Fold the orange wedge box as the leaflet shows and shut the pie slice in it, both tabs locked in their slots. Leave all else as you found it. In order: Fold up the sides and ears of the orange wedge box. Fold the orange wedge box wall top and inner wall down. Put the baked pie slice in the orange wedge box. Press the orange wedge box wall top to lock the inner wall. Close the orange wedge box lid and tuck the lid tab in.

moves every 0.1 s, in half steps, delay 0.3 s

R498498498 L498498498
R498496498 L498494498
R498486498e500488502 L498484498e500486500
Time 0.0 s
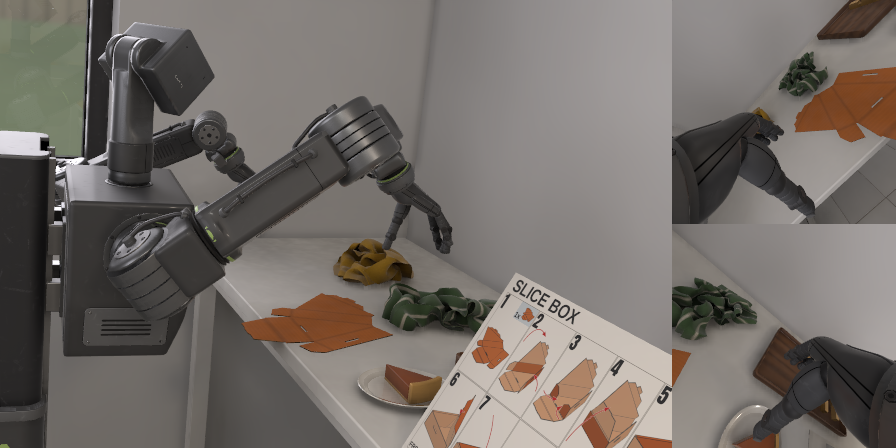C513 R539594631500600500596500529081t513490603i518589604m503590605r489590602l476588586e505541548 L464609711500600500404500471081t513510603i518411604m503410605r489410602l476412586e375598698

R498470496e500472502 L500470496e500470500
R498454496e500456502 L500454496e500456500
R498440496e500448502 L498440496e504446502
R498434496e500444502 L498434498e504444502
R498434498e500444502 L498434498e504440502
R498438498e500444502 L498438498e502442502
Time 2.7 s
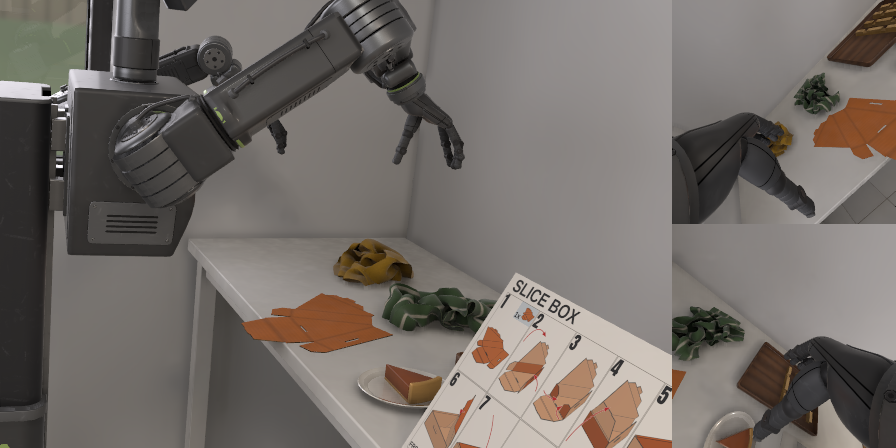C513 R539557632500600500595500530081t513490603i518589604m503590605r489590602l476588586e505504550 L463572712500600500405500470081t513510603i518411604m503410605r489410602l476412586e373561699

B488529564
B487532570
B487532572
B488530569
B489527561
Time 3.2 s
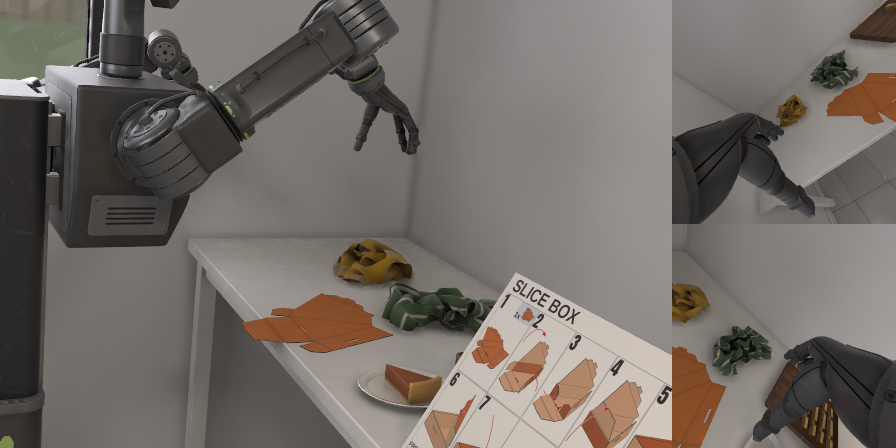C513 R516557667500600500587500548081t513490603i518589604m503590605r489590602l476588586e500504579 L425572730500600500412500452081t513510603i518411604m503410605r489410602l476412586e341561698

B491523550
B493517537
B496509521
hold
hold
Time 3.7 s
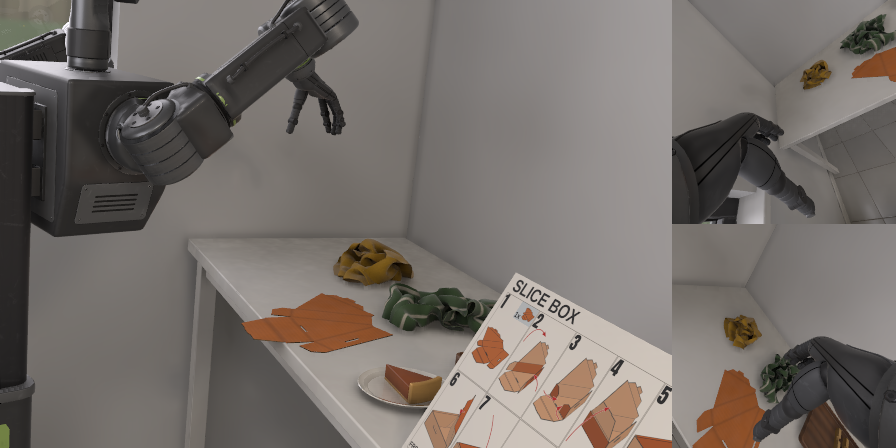C513 R486557697500600500576500565081t513490603i518589604m503590605r489590602l476588586e489504607 L384572739500600500424500435081t513510603i518411604m503410605r489410602l476412586e309561692

hold
hold
hold
hold
hold
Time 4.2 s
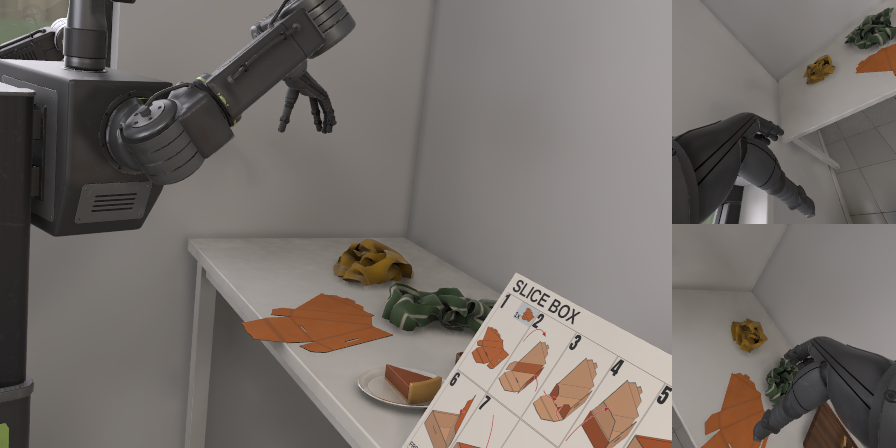C513 R485558697500600500575500566081t513490603i518589604m503590605r489590602l476588586e488504609 L383572739500600500425500434081t513510603i518411604m503410605r489410602l476412586e307561691

hold
hold
hold
hold
hold
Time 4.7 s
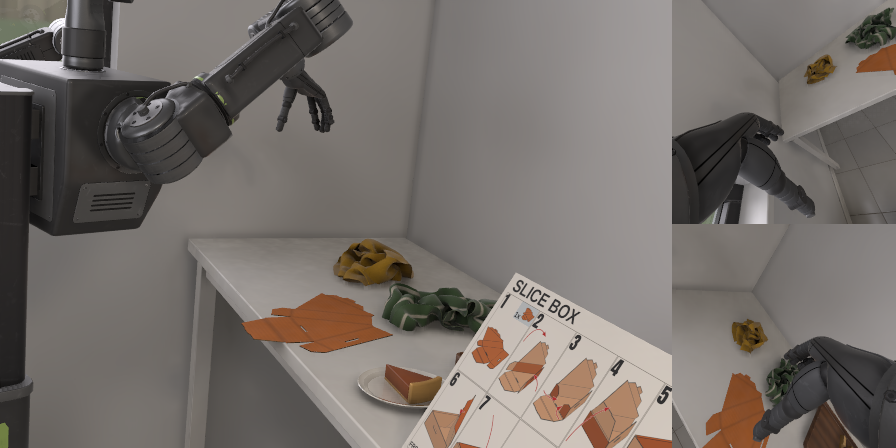C513 R485557698500600500575500566081t513490603i518589604m503590605r489590602l476588586e488504609 L383572739500600500425500434081t513510603i518411604m503410605r489410602l476412586e307561691

Lm500501500
Li498500500m500513500r500507501l500501501
Li497500500m500540488r500532497l501517506
Li496500500m501546471r501553476l505544499
Li497500500m502534461r502545460l506552476
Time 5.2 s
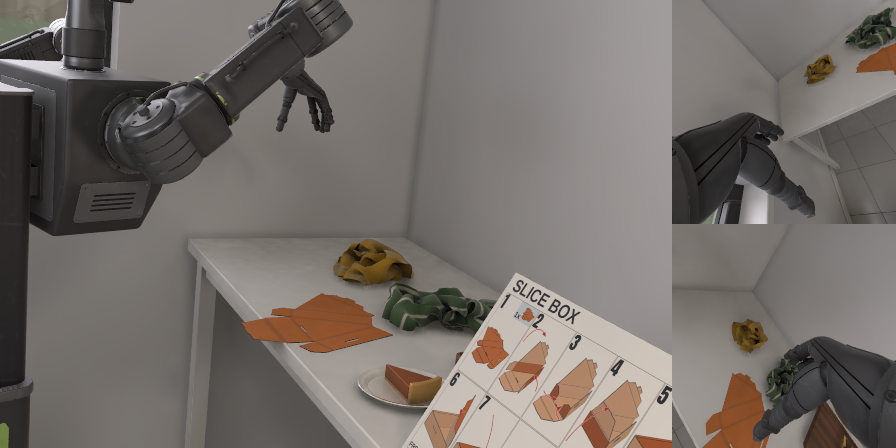C513 R484557698500600500575500566081t513490603i518589604m503590605r489590602l476588586e488504609 L382572739500600500425500434081t513510603i517411604m503414605r489412602l476412586e307561691

Lm502514470r501522459l504534460
Lr501503477l501510469
Lr500500492l500499485
Lr500500497
Rm500499500
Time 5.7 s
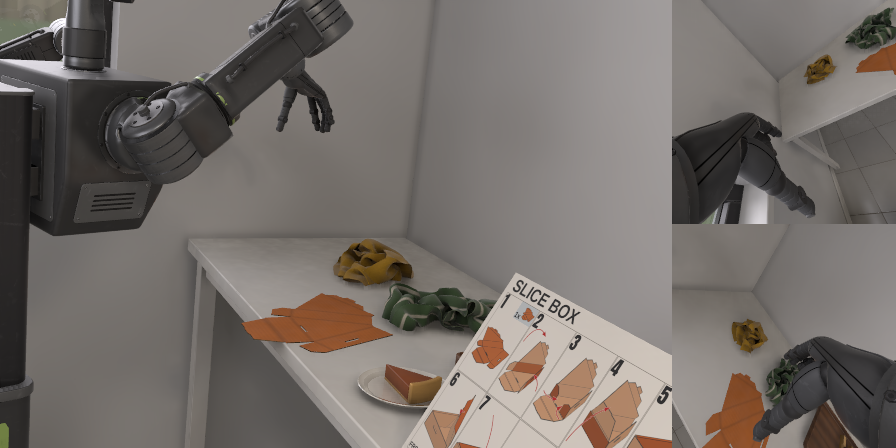C513 R484557698500600500575500566081t513490603i518589604m503590605r489590602l476588586e488504609 L382572739500600500425500434061t513511603i513411604m505463564r491467558l482468555e307561691

Ri498500500m500487500r500493501l500499501
Ri497500500m500460488r500468497l501483506
Ri496500500m501454471r501447475l505457499
Ri497500500m502466461r502456458l506448476
Rm502486470r501479463l504466460
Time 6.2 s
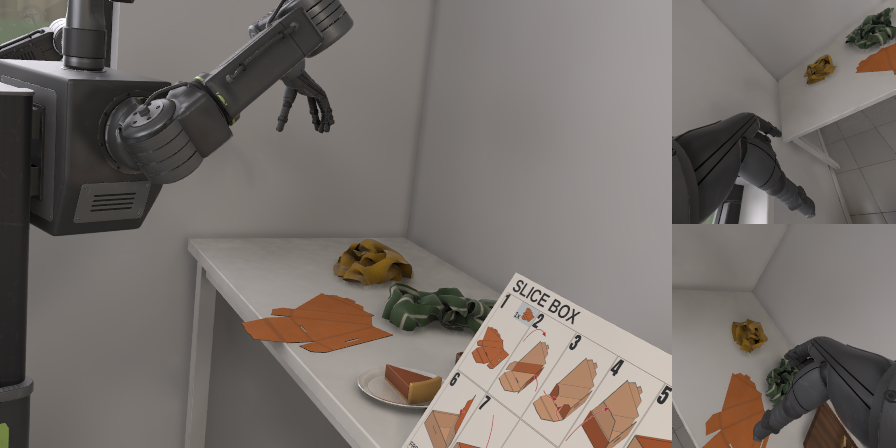C513 R484557698500600500575500566078t513490603i516589604m503571604r489577603l477583588e488504609 L382572739500600500425500434061t513511603i513411604m506463563r491467555l482467551e307561691

Rr500497480
Rr500500492l500501485
Rr501500496
R498502496500500502500r501500498
R492510496500502510500r500500498
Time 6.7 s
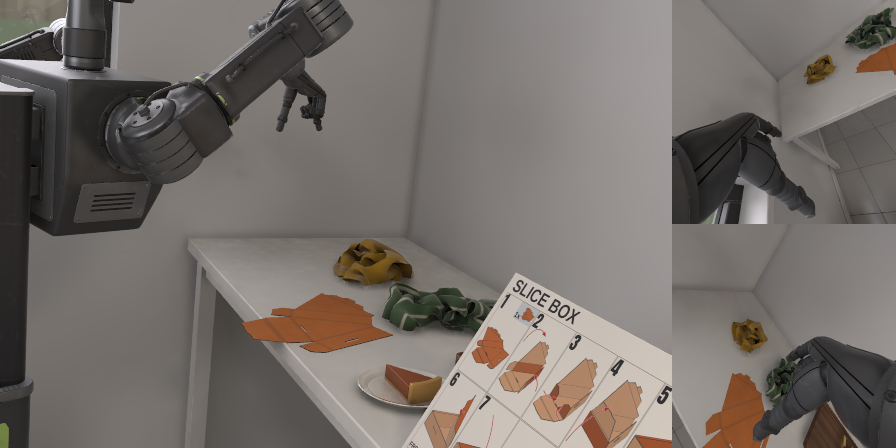C513 R484557698500600500575500566061t513489603i513589604m505537563r491534558l482533552e488504609 L382572739500600500425500434061t513511603i513411604m506463563r491467555l482467551e307561691

R480528493501504524500r500500499
R464548488500506542500l500500499
R445568484501510564500
R427578477498516586500
R409580472495526606500
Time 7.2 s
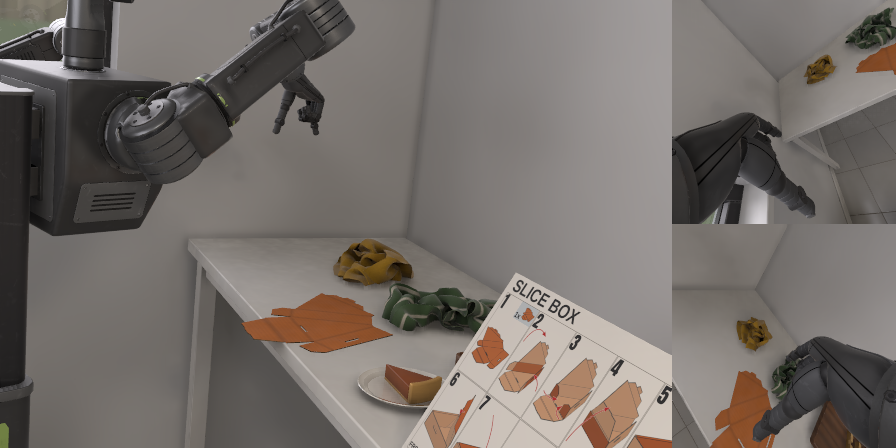C513 R481561697489599500576508565061t513489603i513589604m506537563r492534556l482533551e490507609 L382572739500600500425500434061t513511603i513411604m506463563r491467555l482467551e307561691

R399570465492536624500
R396552461486546640500
R406528458477556651500
R428506457467564663500
R462490458456572668500
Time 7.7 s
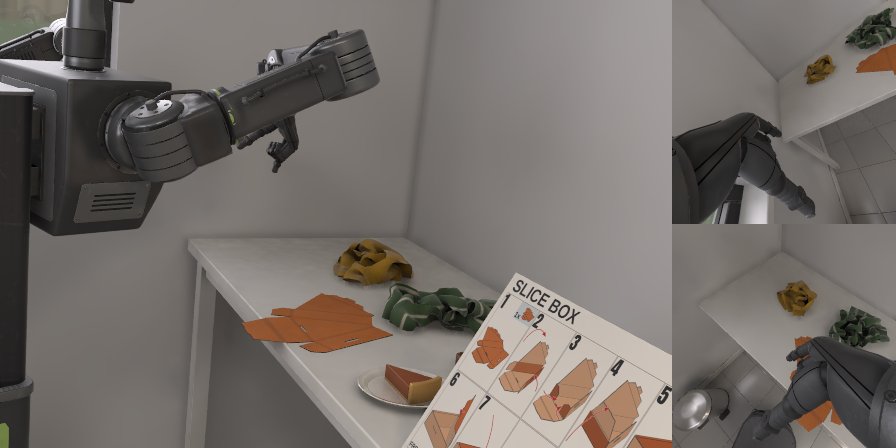C513 R461576693425566506560563550061t513489603i513589604m506537563r492534556l482533550e504526605 L382572739500600500425500434061t513511603i513411604m506463563r491467555l482467551e307561691

R502484462444578674500
R546490462432580675500
R586508458422580677500
R616536449416578674500
R631568438410574672500
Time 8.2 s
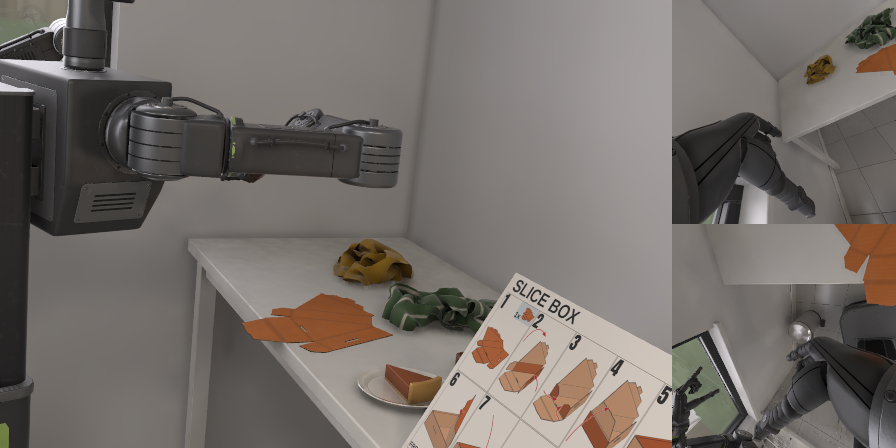C513 R453572687418470549472595512061t513489603i513589604m506537563r492534556l482533550e515559589 L383572739500600500425500434061t513511603i513411604m506463563r491467555l482467551e307561691

R634600422408570666500
R622626407409564660500
R603644391411558652500
R577650379416552642500
R552646374420548633500
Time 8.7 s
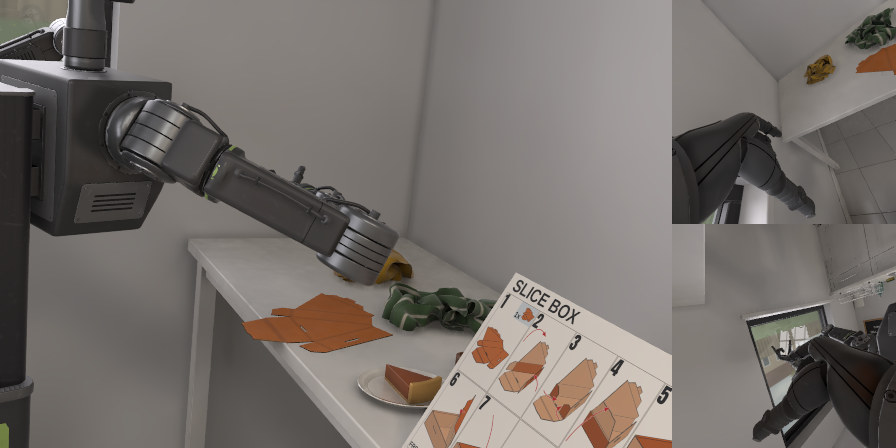C513 R481585676508472596401513512061t513489603i513589604m506537563r492534556l482533550e509583557 L382572739500600500425500434061t513511603i513411604m506463563r491467555l482467551e307561691

R528634375427542619500
R507618378433538605500
R491600387440532591500
R482582401448526578500
R480562419459522562500
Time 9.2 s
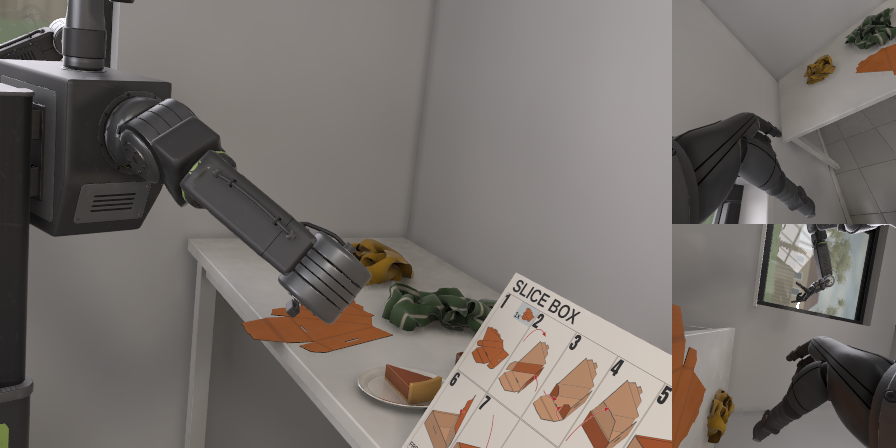C513 R493616651531548582434449555061t513489603i513589604m506537563r492534556l482533550e499583532 L383572739500600500425500434061t513511603i513411604m506463563r491467555l482467551e307561691

R481544437468516547500
R484528457479510531500
R489514475487506517500
hold
hold
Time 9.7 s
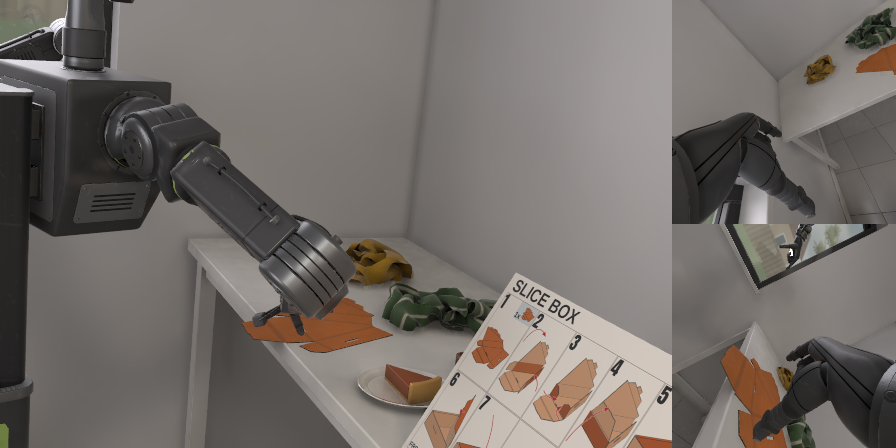C513 R489630634513579560468446578061t513489603i513589604m506537563r492534556l482533550e495578523 L383572739500600500425500434061t513511603i513411604m506463563r491467555l482467551e307561691

hold
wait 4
R500498496
hold
hold
hold
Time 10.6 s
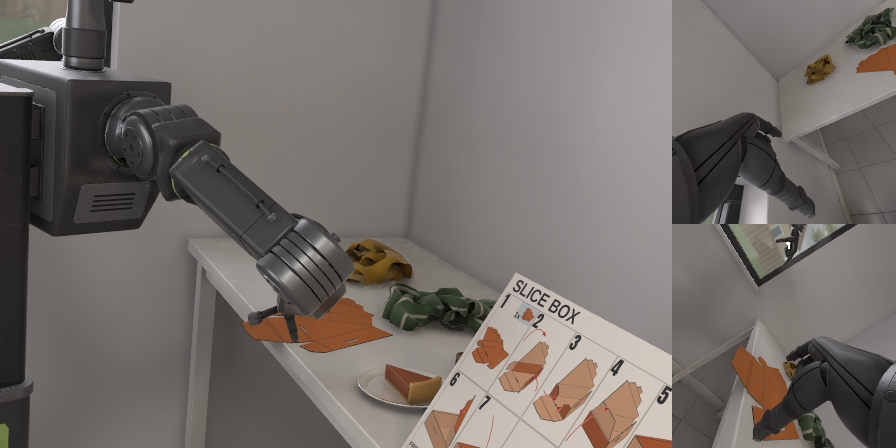C513 R488631633512581558470447580061t513489603i513589604m506537563r492534556l482533550e494577522 L383572739500600500425500434061t513511603i513411604m506463563r491467555l482467551e307561691

hold
L498500498
L496504500
L494512504498500498500e502512498
L490522510494498494500e498522492
L487534515490498492500e498532490
L485546519488498489500e501540488
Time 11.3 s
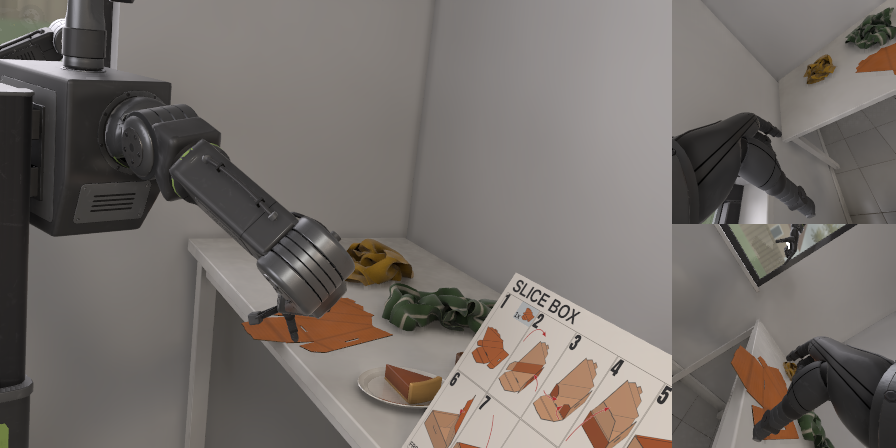C513 R489631633512581558470447580061t513489603i513589604m506537563r492534556l482533550e494577522 L382573740500600500425500434061t513511603i513411604m506463563r491467555l482467551e307562691

L487560521487498487500e507554488
L491574520487500485500e513568487
L501590518483502483500e519578487
L517604515481506479500e529586489
L538616510479510477500e540592494
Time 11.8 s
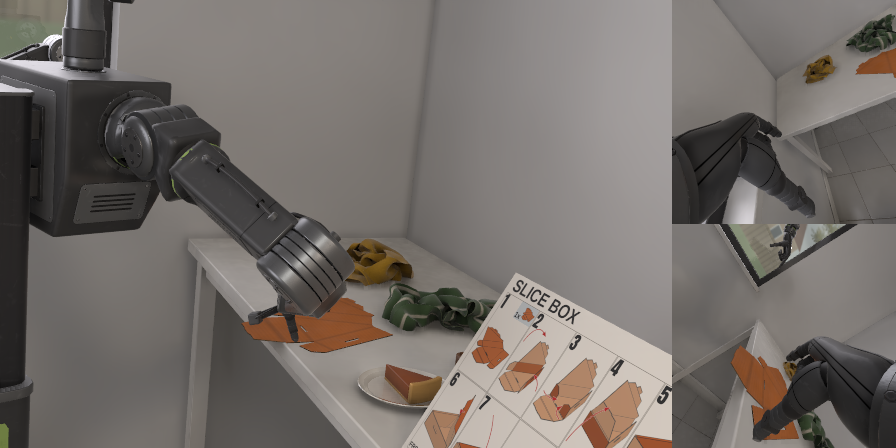C513 R489631633512581558470447580061t513489603i513589604m506537563r492534556l482533550e494577522 L380583743508599491426500433061t513511603i513411604m506463563r491467555l482467551e307571689

L564626501479514475500e554600498
L595632488479520473500e570604503
L627632474481528471500e588604510
L660626457483536471500e605600515
L691614440489542471500e623590522
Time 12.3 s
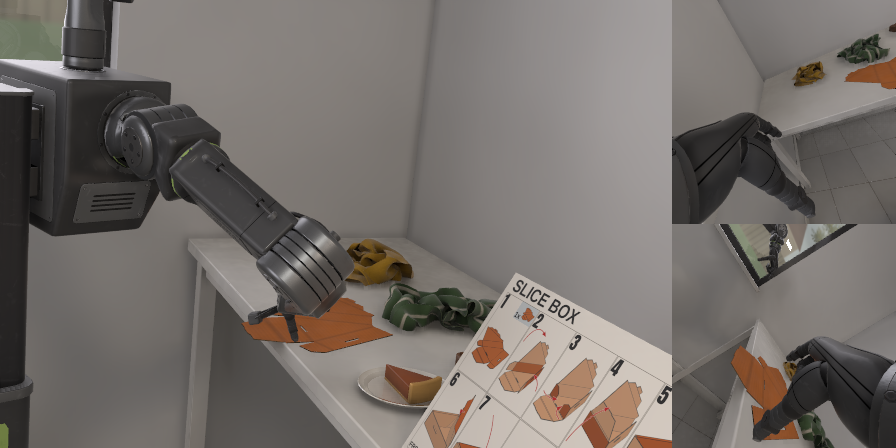C513 R488631633512581558470447580061t513489603i513589604m506537563r492534556l482533550e494577522 L389607745522594475421502439061t513511603i513411604m506463563r491467555l482467551e316589688

R498500498 L716594422493550474500e639578528
L733572402501556476500e651562533
L741550385507560476500e660544537
L738528369515564479500e664524537
L727510360523568481500e664504537
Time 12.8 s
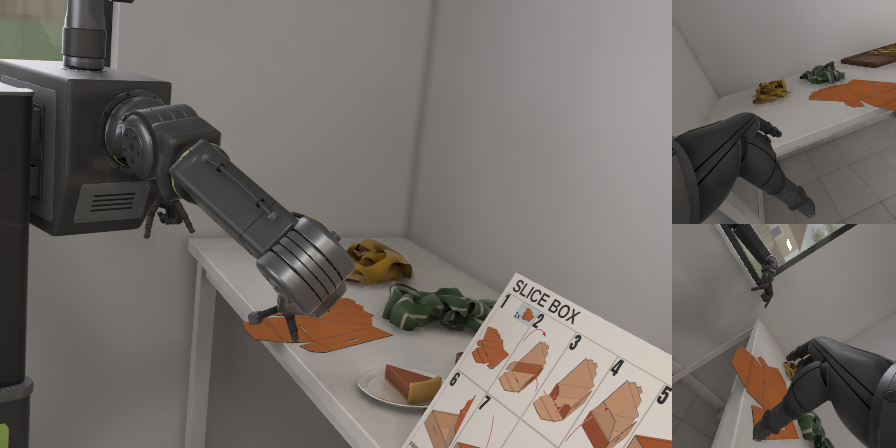C513 R489631633512581558470447580061t513489603i513589604m506537563r492534556l482533550e494577522 L428630732528587458407513465061t513511603i513411604m506463563r491467555l482467551e341607693

L707496355531568483500e663486535
L683490358539568486500e657468533
L656486367545564488500e647454529
L631486382548560490500e635444524
L607488401550556492500e623436520
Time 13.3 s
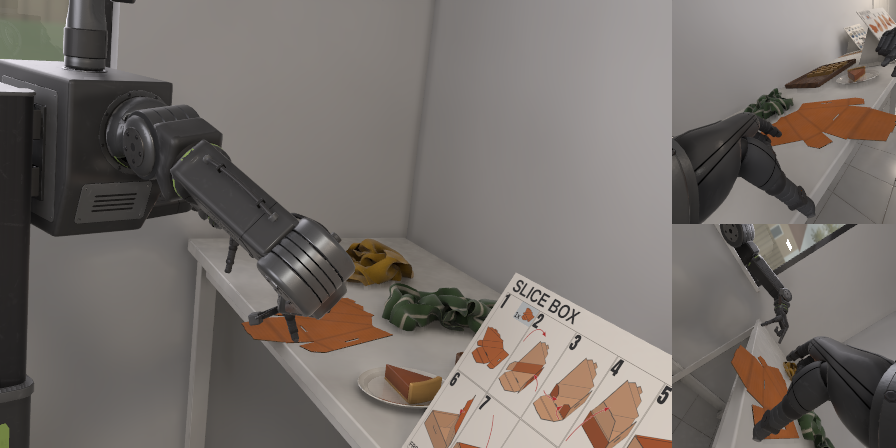C513 R489631633512581558471447580061t513489603i513589604m506537563r492534556l482533550e494577522 L473633705518590461404526515061t513511603i513411604m506463563r491467555l482467551e375608701

L588490420550550494500e609432515
L569492441548544496500e594432510
L554494458546538496500e580436506
L541496474542532498500e564444503
L531496483534526498500e552452500
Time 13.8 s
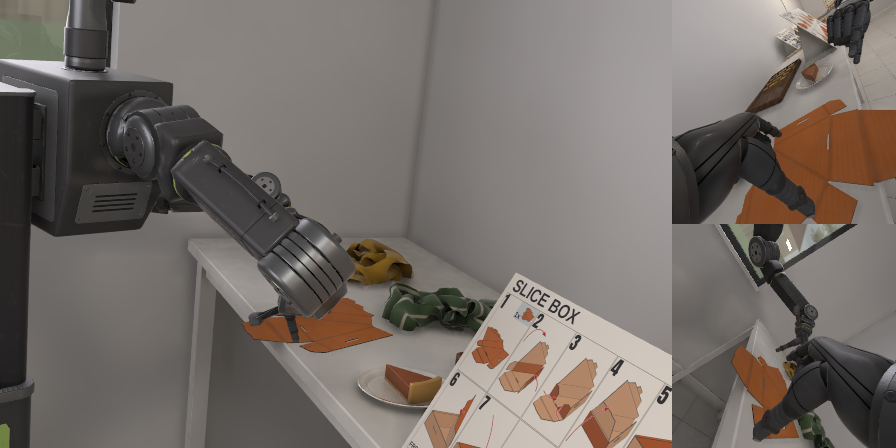C513 R489631633512581558471447580061t513489603i513589604m506537563r492534556l482533550e494577522 L496632686511599488420516558061t513511603i513411604m506463563r491467555l482467551e400595705

L520496491528520497500e538462500
L512496497518512499500e526472499
L506496500510506498500
L500498500
hold
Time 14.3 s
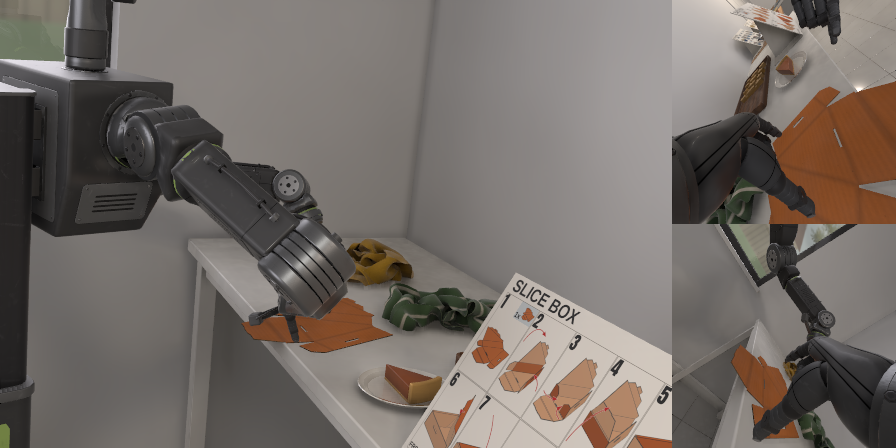C513 R489631633511581558470447580061t513489603i513589604m506537563r492534556l482533550e494577522 L503632683513599510433501574061t513511603i513411604m506463563r491467555l482467551e410586705

hold
hold
hold
hold
L494496500
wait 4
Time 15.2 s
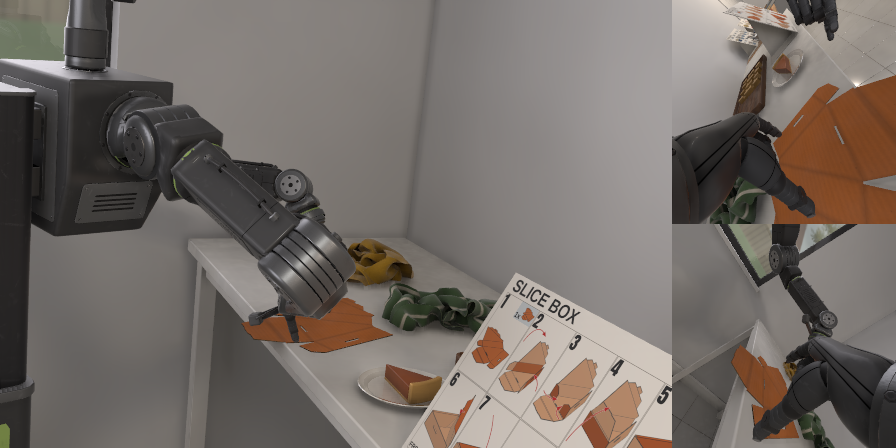C513 R489631633511581558470447580061t513489603i513589604m506537563r492534556l482533550e494577522 L504631683513599511433500574061t513511603i513411604m506463563r491467555l482467551e410585705

Le502508494
Le503522486
Le501534478
Le501536474
hold
hold
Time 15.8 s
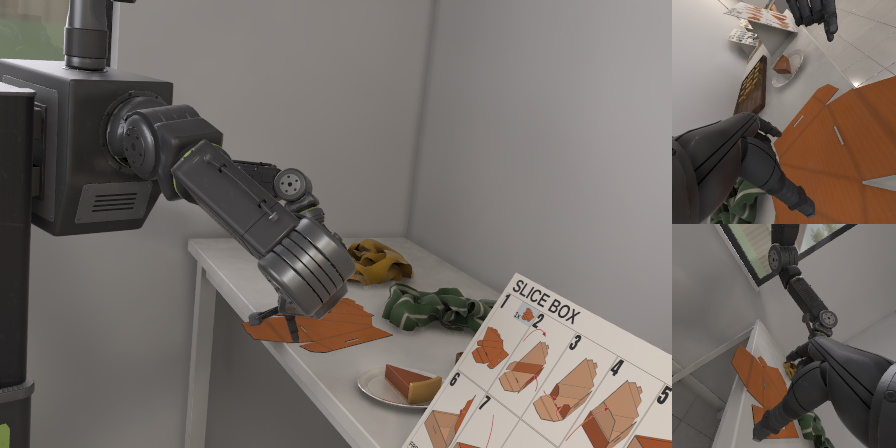C513 R489631633511581558470447580061t513489603i513589604m506537563r492534556l482533550e494577522 L503631683513599511433500574061t513511603i513411604m506463563r491467555l482467551e410586705

hold
hold
Rt500501500i500499500 L498524500t500499500i500501500
Rt500505501i500496501 L498548500t500495502i500505502m500500499l501500499
Rt500505501i500494501 L498566500t500479504i500521504m500500498r500499498l501500498
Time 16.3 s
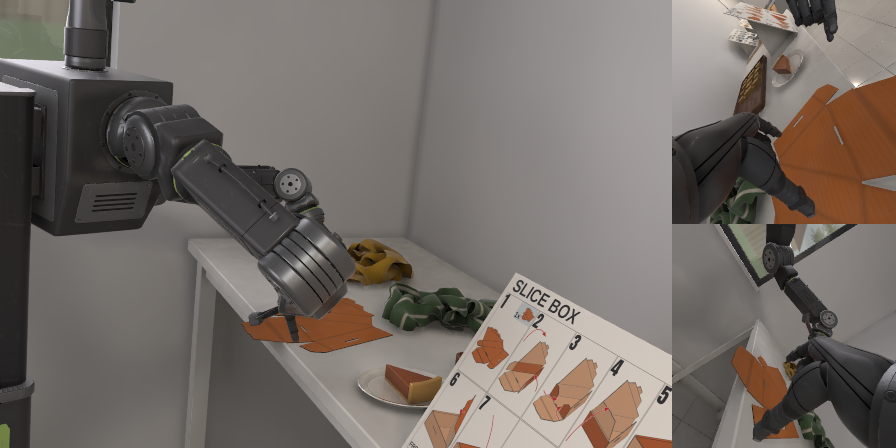C513 R489631633511581558470447580061t513489603i513589604m506537563r492534556l482533550e494577522 L503631683513599511433500574061t513511603i513411604m506463563r491467555l482467551e410591702

R496498502t500509502i500491502 L496568500t500498501i500502501m499500500r500499500l500500499
Rt500523502i500477502m500500498r500500498l501500499 L496556500502500500500m500500501r500500501
R494498502t500503499i500496496m499500500r500500499l501500500 L496542500m500500501l500500501
Rt500499495i500501493r500500501 L496530500
Rt500496491i500506493m500500501r500500501 L498524500
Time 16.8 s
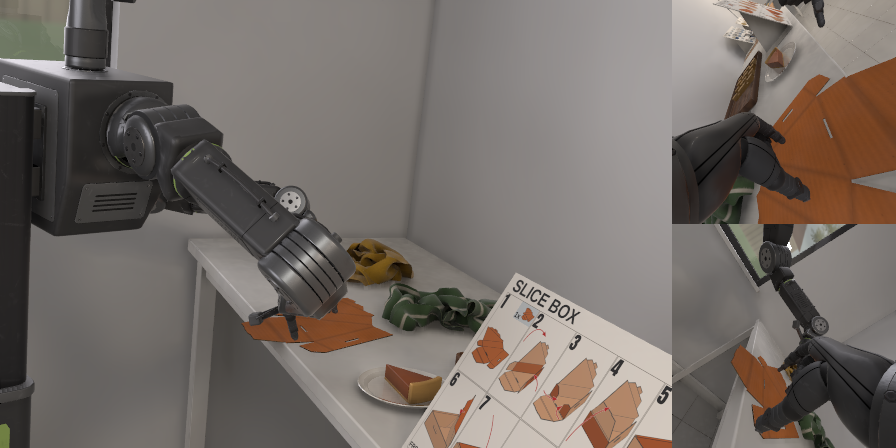C513 R489631633511581558471447580042t513502606i513575607m506537562r492534555l482533550e494577522 L503643683513599511433500575050t513503605i513418606m505463562r491466555l482467549e410595698

Rt500502491i500500493 L498522500
R496498500i500497494 L498520500
Rt500506496i500495498 L496514500
Rt500512498i501489499m500500498r500500498l500500499
Rt499501497i499499497m500499500r499500500l500499500
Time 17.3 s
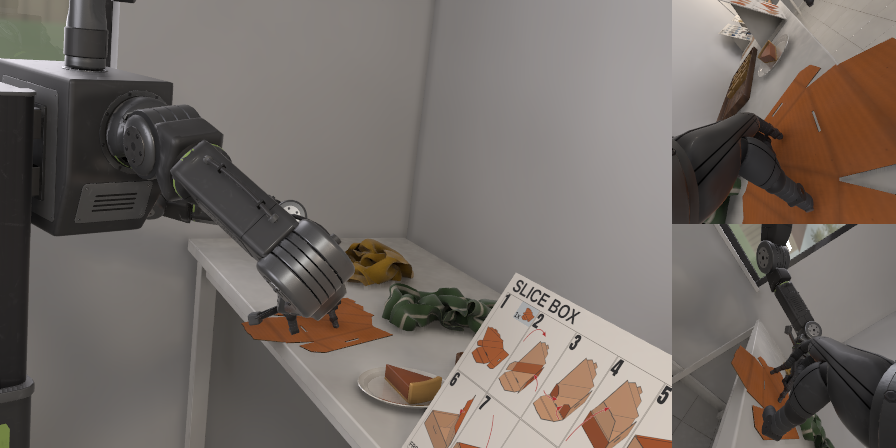C513 R488631633511581558470447580037t513505596i513573596m505537563r492534556l482533550e494578522 L504648683513598512433500575055t513507604i513415605m505463562r491466556l482467550e411596696

Rt500500496i500500496m500500501r500500501 Li501499500
Rt500498497i499502497m500500501r500500501l500500501
Rt500503499i500498500
Rt501512498i502489497m500500497r500500498l500501498 Lt502500500
Rt500502499i500498499m500500499r500500499l500500499
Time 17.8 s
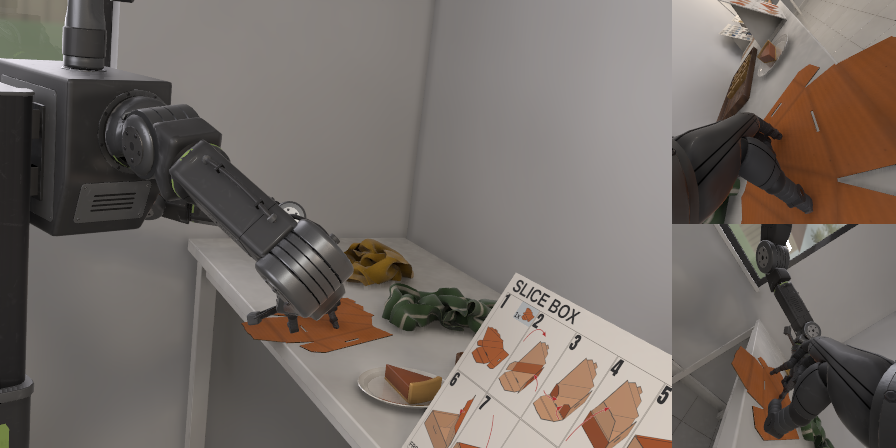C513 R488631633512581558470447580029t513510591i513568592m505537563r492534556l482532550e494578522 L503648682513598512433500575056t512507604i512415605m505463562r491466556l482467550e411597696

Rt501500500i500499500l500500501
Rm500500501r500500501l500500501
R496498502m500500501 Li502499500
Lt503499500
hold
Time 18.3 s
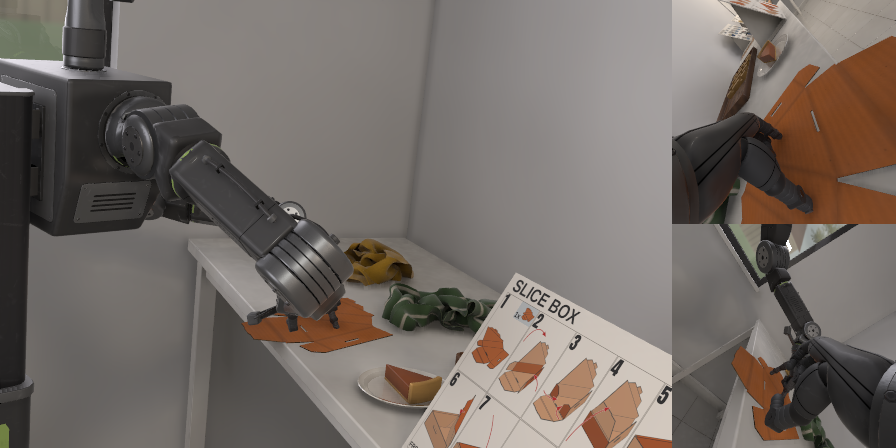C513 R488631633512581558470447580023t514515591i513564591m505537562r492534555l482533550e494578522 L503648682513598512433500575056t512507604i512415605m505463562r491466556l482467550e411596696

R498500500
Rt500501500
hold
Lt503498501
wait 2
R498500502 Lt503497500
R498500504
Lt503496500
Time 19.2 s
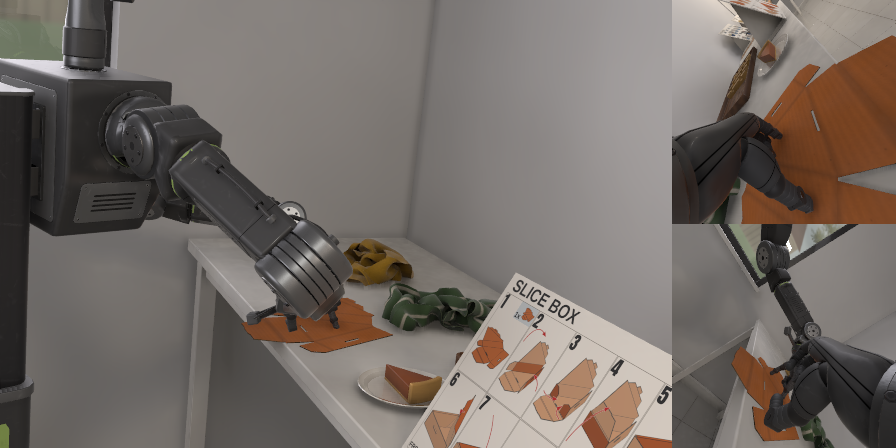C513 R488631633512581558470447580022t514515591i513563592m505536562r492534555l482533550e493578522 L503648683513598512433500575056t512507604i513414605m505463562r491466556l482467550e411596696

R498498502 Li502500500
hold
hold
R498500500 Lt503497501i501502501
L492508496498500500500
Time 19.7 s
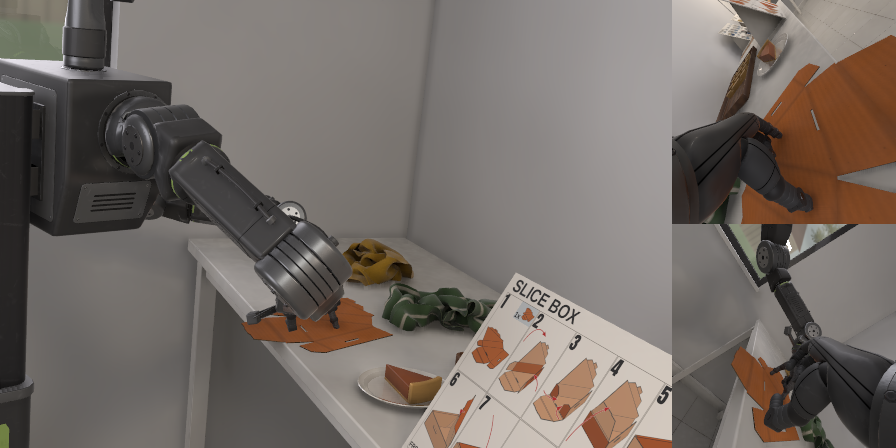C513 R488631633512581558470447580022t514515591i513563592m505536562r492534555l482533550e493578522 L503648683513598512433499574056t512507603i513413604m505463562r491466556l482467550e411596696

L482508493496500502500i501503501
L468506489494500506500t504496501
L455506484492500508500
R496506502 L441506477489500512500
R496522508 L427506473489498512500t506497501
R497538514 L423506471487498511500i501503501
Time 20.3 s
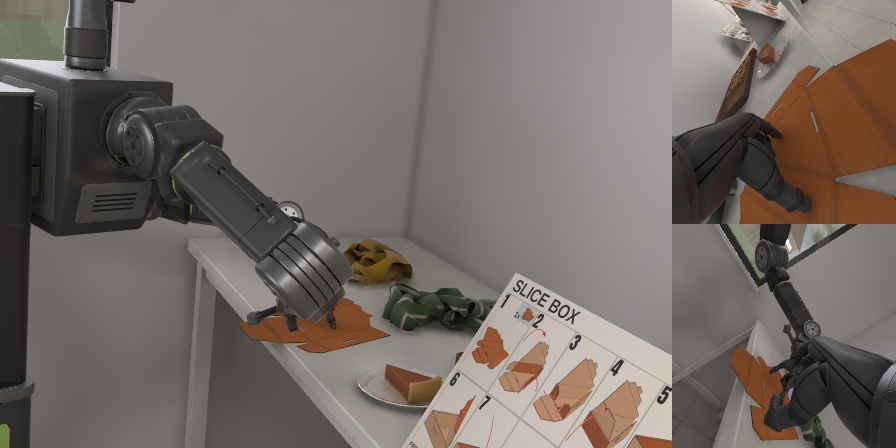C513 R488631633511581558471447580022t514515591i513563592m505536562r492534555l482533550e493578522 L500648681511599510433500574055t511506604i513413605m505463562r491466556l482467550e408597698

R499546516 L425506473487498511500t506497500i501504501
R499548516 L437506477487500511500
R499548516 L447506482490500510500t505497501
R497540512 L463506486494500508500
R498524508 L476506493
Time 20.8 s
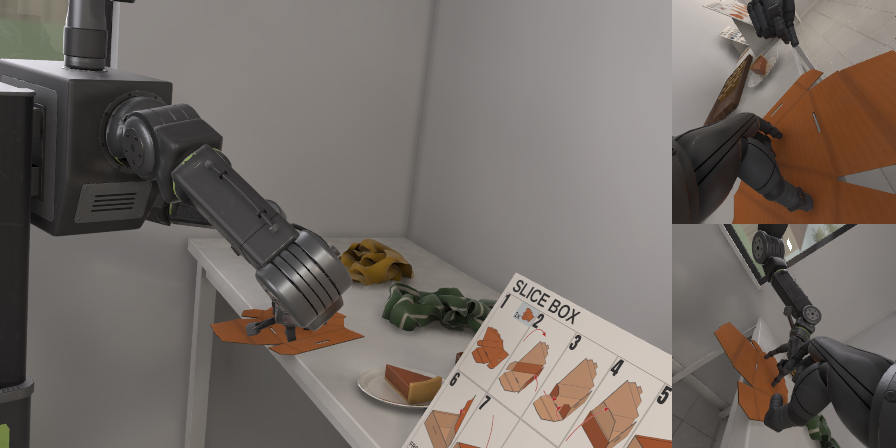C513 R488638635511581558471447579022t514515591i513563592m505536562r492534555l482533550e494583525 L487648676503600503433500574054t513505604i513414605m505463562r491466556l482467550e398600701

hold
hold
R498500500 Li501504501
Li501505501
Lt503498500i501506501
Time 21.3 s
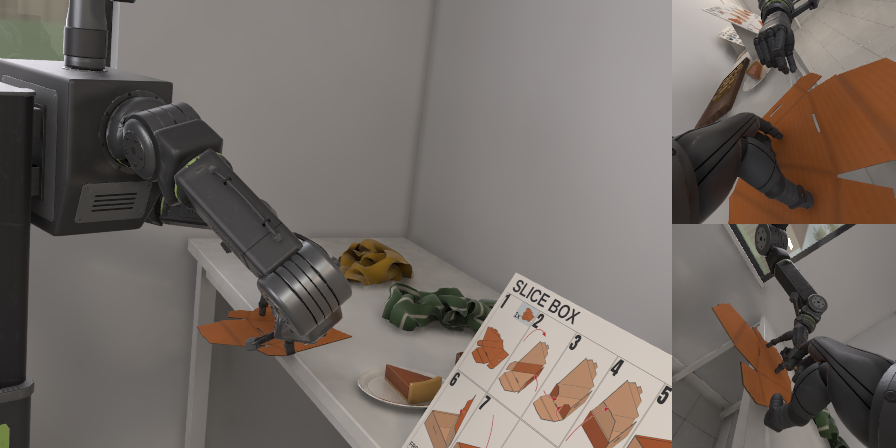C513 R488643637511581558470447580022t514515591i513563592m505536562r492534555l482533550e494586528 L482648674500600501433500574053t514505604i513415605m505463562r491466556l482467550e395601702

Li501507502
Li501508502
Lt502498500i501509502
Li501510502
Lt501498500i501511502
L494508500i501511502
Li501512502
Lt500499500
hold
L494508502500500502500
Lt500498500
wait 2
Lt501498500
hold
Lt502498500
Lt502499500
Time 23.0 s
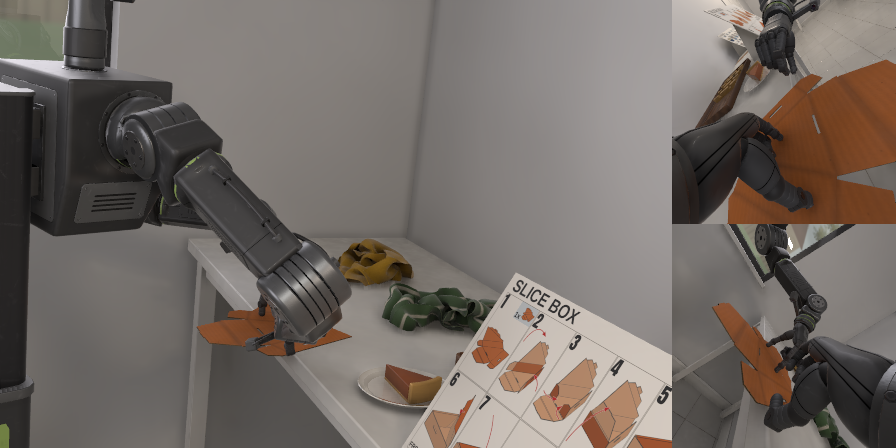C513 R488643637512581558470447580022t514515591i513563592m505536562r492534555l482533550e494586528 L482648674501600499432501574052t514505603i513418606m505463562r491466556l482467550e395601702

hold
hold
hold
hold
hold
hold
hold
hold
hold
hold
hold
Li502511502
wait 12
Li501510502
hold
hold
hold
R502518500500496500500 L494512502504500504500
R506536500500494500500 L494514500506500506500
R506546506
R501542514500496500500 L496514502506500506500t499501501
R493530526 Lt498503501
R488518534i500499500 Lt497503501
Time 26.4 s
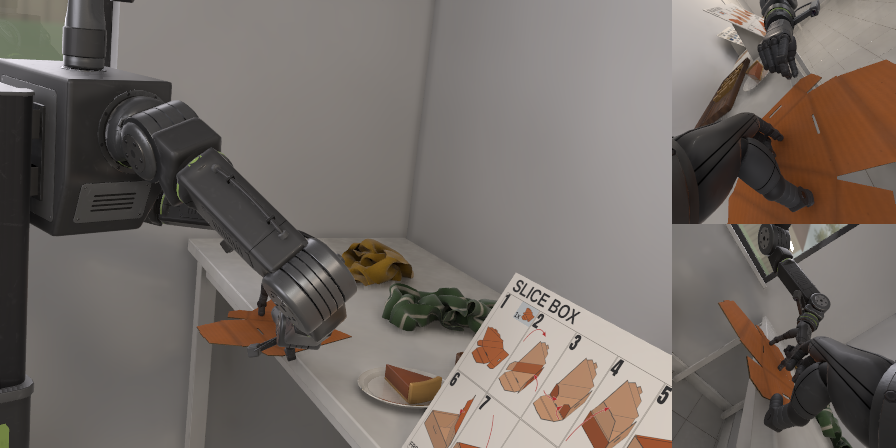C513 R489648637510581558469447579022t514515591i513563592m505536562r492534555l482533550e497585531 L482648674500600500432500574051t516504603i512418606m505463562r491466556l482467550e395601702

R488506534496498500500 Li502509501
R493496530490496498500t500502500i500498500
R497482522484494495500t500503499i501497499
R501472514480494491500t500507498i501493498m500500498r500500498l501500499
R497464512484496491500t500501500i500498500m500501500r500501500l501500500 Li502511502
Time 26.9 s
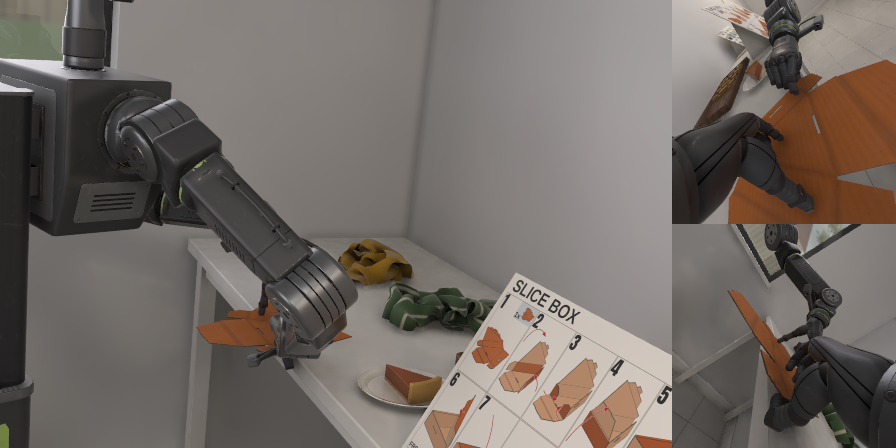C513 R487652643509582557467448579021t514516591i514562592m505536562r492534555l482533550e497590537 L482648674500600501432499574054t513507604i513418605m505463562r491466556l482467550e396601702

R495460514492500490500i500502501m500500501r500500501 Li501511502
R487458519498504490500m500500501r500500501l500500501
R481462521502504490500t498502499 L494516502
R475468525504504492500t498503499
R473476529504504494500t498503498
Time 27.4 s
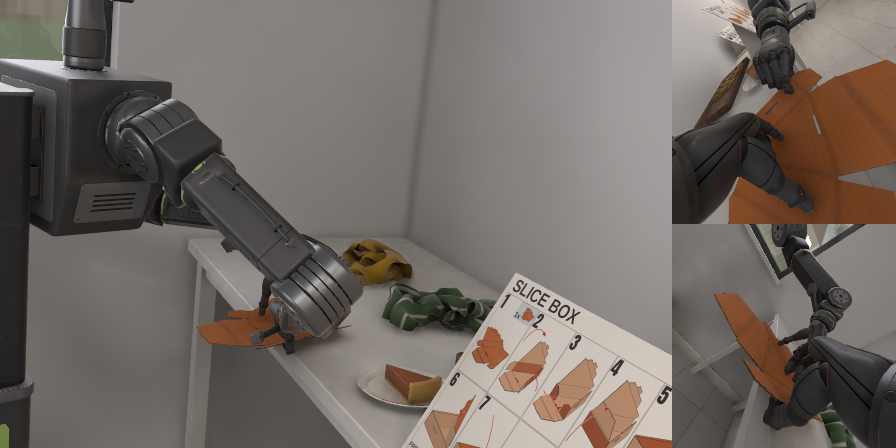C513 R487646645513586550463458583020t515516592i514560591m505537562r492534556l482533550e497590537 L482648674500600501432499574054t513507604i513418606m505463562r491466556l482467550e396601702

R469484533t498503498 Li502510502
R466492535t498504498
R473496521500498498500
R486498503502496500500t500503499
R503500480502494500500t502503499
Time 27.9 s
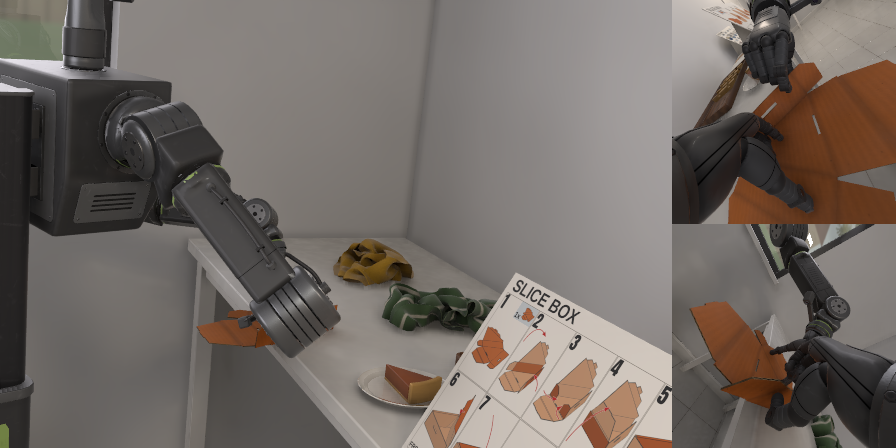C513 R482641651518584551463457583019t512517591i514561592m505537562r492534556l482533550e491599538 L482648674500600501432499574054t513507604i513418606m505463562r491466556l482467550e395601702

R516504465504494502500
R520512455506492502500t503502500
R516520457506492504500t502500501
R502522460t501502500i500497499r500500499l500500499
R487518467504498502500t501505499i501493498m500500497r500500498l500500498
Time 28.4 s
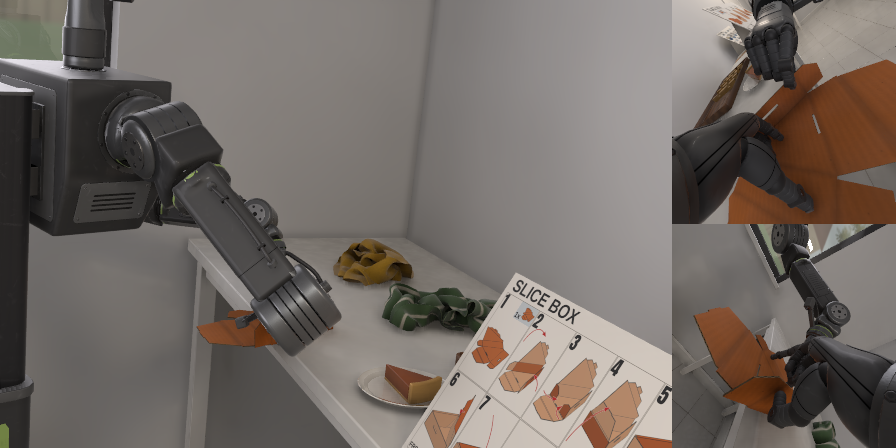C513 R482641648516583554460456580017t513520589i514561592m505537562r492534556l482533550e493594536 L482648674500600501432499574054t513507604i513418606m505463562r491466556l482467550e395601702

R471508481502504502500t501511497i501488496r500500497
R468498493502514500500t502513496i502488495m500500497l501500498
R474490509500528500500t500496502i499504502m500500502r500500502l500500501
R481484519500540500500t500492503m500500503r500500502
R493484528500550500500t500492502m500499503
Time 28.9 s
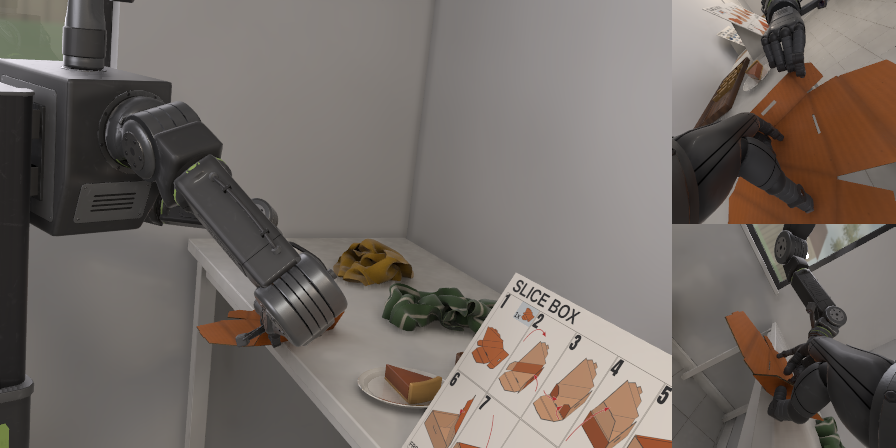C513 R480644642514582556461453579004t514527589i516550588m505537560r492534553l482533548e491593531 L482648674500600501432499574054t513507604i513418606m505463562r491466556l482467550e395601702

R503484530500554498500t501495501m500500501r500500501
R513488531498554498500t501498500i500501500
R517490531498554498500
R523494529498554500500t500501499
R527496527498554500500t500502499
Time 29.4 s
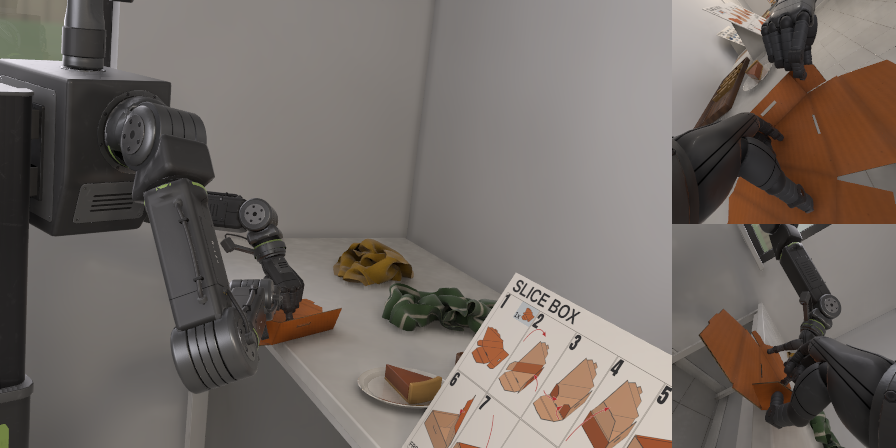C513 R478641647530581550486452587018t515517592i514558591m505537562r492534555l482533550e461614532 L482648674500600501432499574054t512507604i513418606m505463562r491466556l482467550e396601702

R531500523500552500500t499503499e376536587
R533504520500548500500t499503499e404524580
R523504513500536500500e439514555
hold
R506500502t500502500
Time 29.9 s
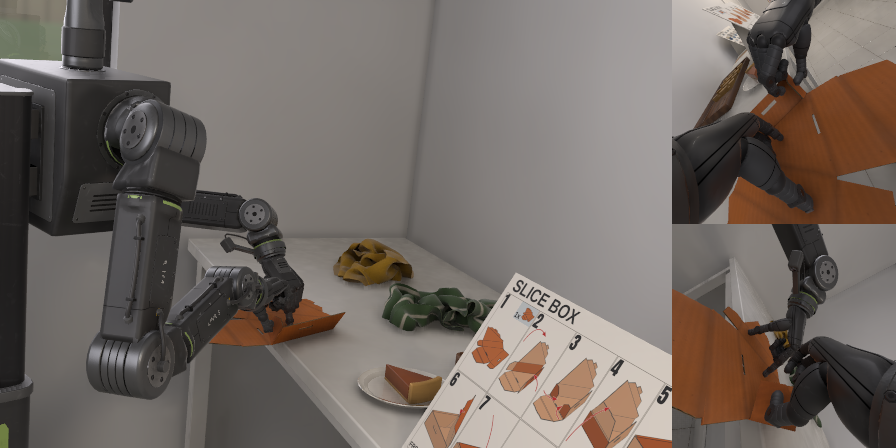C513 R484641652545582535518453586016t514519590i514558591m505537562r492534555l482533550e435624547 L482648674500600501432499574054t512507604i513417606m505463562r491466556l482467550e396601702

hold
hold
hold
hold
hold
